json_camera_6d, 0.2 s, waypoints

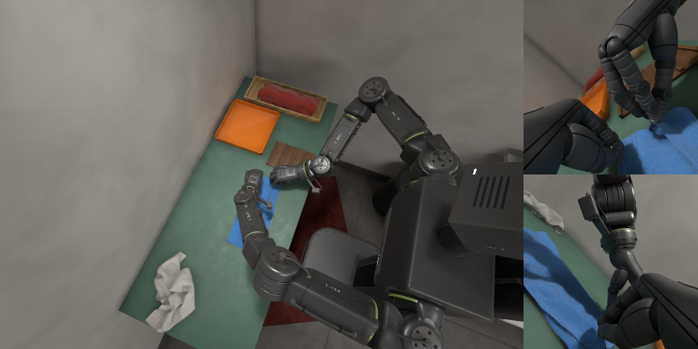R 49 36 1010, -46 37 81, -89 -13 -45, 0, tips 12 34 104, 17 42 105, 4 41 105, -11 42 102, -23 44 92. L -11 20 1032, 6 10 99, -19 98 -8, 0, tips 13 -35 104, 18 -43 106, 3 -42 105, -11 -42 103, -24 -43 91. Base. Camera 1783, -1 -39 -92
{"right": {"position": [0.049, 0.036, 1.010], "rotation": [0.062, 0.920, -0.387, -0.885, -0.128, -0.447], "gripper": 0.000, "thumb": [0.012, 0.034, 0.104], "index": [0.017, 0.042, 0.105], "middle": [0.004, 0.041, 0.105], "ring": [-0.011, 0.042, 0.102], "little": [-0.023, 0.044, 0.092]}, "left": {"position": [-0.011, 0.020, 1.032], "rotation": [0.980, 0.184, -0.078, -0.190, 0.978, -0.084], "gripper": 0.000, "thumb": [0.013, -0.035, 0.104], "index": [0.018, -0.043, 0.106], "middle": [0.003, -0.042, 0.105], "ring": [-0.011, -0.042, 0.103], "little": [-0.024, -0.043, 0.091]}, "base": [0.000, 0.000, 0.000]}

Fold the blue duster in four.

{"right": {"position": [0.049, 0.036, 1.010], "rotation": [0.058, 0.919, -0.389, -0.889, -0.129, -0.438], "gripper": 0.000, "thumb": [0.012, 0.038, 0.103], "index": [0.017, 0.038, 0.104], "middle": [0.004, 0.041, 0.105], "ring": [-0.011, 0.043, 0.102], "little": [-0.023, 0.043, 0.092]}, "left": {"position": [-0.010, 0.020, 1.040], "rotation": [0.980, 0.183, -0.078, -0.190, 0.978, -0.084], "gripper": 0.000, "thumb": [0.013, -0.039, 0.103], "index": [0.018, -0.039, 0.104], "middle": [0.003, -0.041, 0.105], "ring": [-0.011, -0.043, 0.103], "little": [-0.024, -0.044, 0.091]}, "base": [0.000, 0.000, 0.000]}
